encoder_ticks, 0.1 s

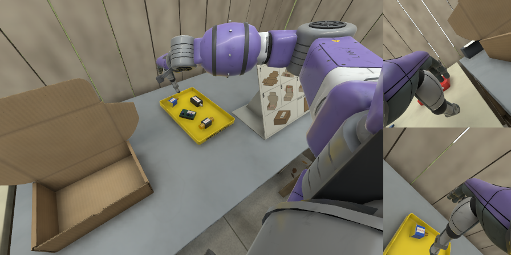R joints 112 71 -90 108 33 -61 59, 592 -386 939, 22 -28 -93, 95 -14 27, 96, tips 15 -12 123, 21 105 124, 4 107 126, -12 107 122. L joints -7 45 20 122 73 -20 -27, 438 319 841, 54 -18 -82, -78 25 -57, 60, tips 15 -9 124, 22 -84 126, 4 -84 125, -13 -85 122. Torso joints 389. Base. Head -46 48. Camera 154 -57 1266, 46 -48 -75, -72 -69 0
3318,2861,1019,3276,2419,1355,2724,96,15,-12,123,21,105,124,4,107,126,-12,107,122,1966,2558,2281,3434,2879,1824,1743,60,15,-9,124,22,-84,126,4,-84,125,-13,-85,122,389,0,0,2048,1524,2597

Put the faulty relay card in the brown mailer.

3309,2845,1032,3265,2472,1243,2876,96,15,-12,123,21,106,124,4,107,126,-12,107,122,1966,2558,2283,3437,2878,1822,1745,61,15,-9,124,22,-85,126,4,-84,125,-13,-86,122,388,0,0,2048,1524,2597
